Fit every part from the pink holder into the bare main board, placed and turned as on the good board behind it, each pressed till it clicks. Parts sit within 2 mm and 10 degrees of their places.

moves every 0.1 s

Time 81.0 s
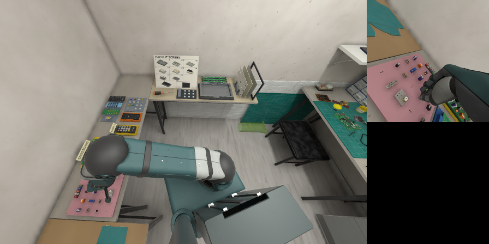C557 R385699269496600507401497487001t515539625i524553626m506555625e458571276

B461502472
B468501476
R499500500 B475501483
B481501487
B487501491
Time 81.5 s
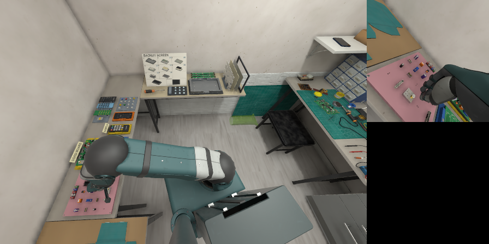C557 R385699269496600507401497487001t515539625i524553626m506555625e458571275

hold
hold
hold
hold
R501499499
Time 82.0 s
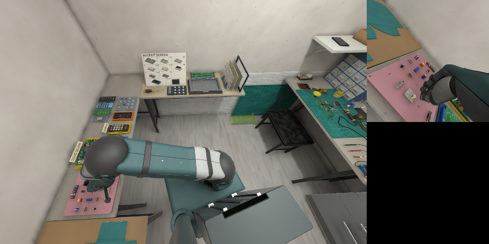C557 R385699269496600507401497487001t515539625i524553626m506555625e459571274

hold
hold
hold
hold
R499500505500501500500 B500500500
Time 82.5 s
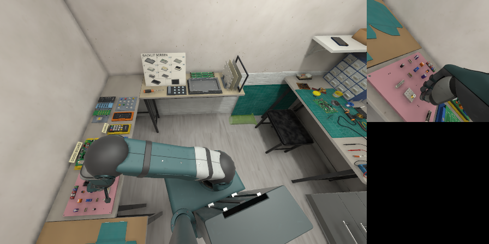C557 R385699269496600507401497487001t515539625i524553626m506555625e459571274

R498500511500502500500
R496500520500504500500
R494500530500506500500
R492499542500508500500
R491499552500510500500
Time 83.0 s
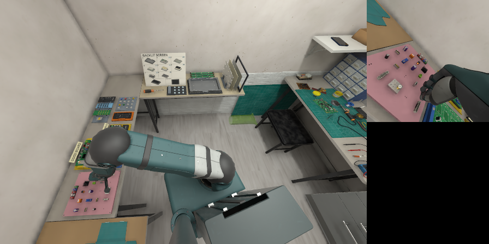C557 R383699281497600507400497496001t515539625i524553626m506555625e458572281

R493500558500511500500
R496500559500511500500
R499501553500510500500
R500502545500508500500
R500507533500506500500
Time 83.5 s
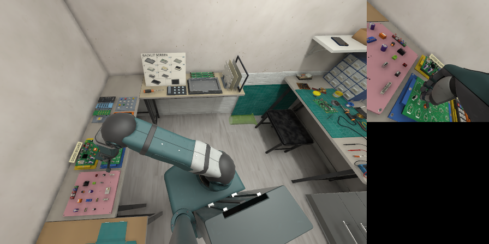C557 R380700310498600507401497515001t515539625i524553626m506555625e458575294

R501512522500504500500
R501516513
R501517506
R501515502
R500511500
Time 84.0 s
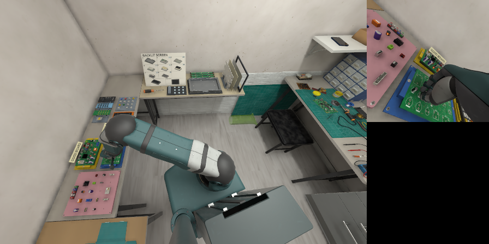C557 R381708315499600507402498518001t515539625i524553626m506555625e456581298

R500505500
hold
hold
R501502500
R501503500
R500503500
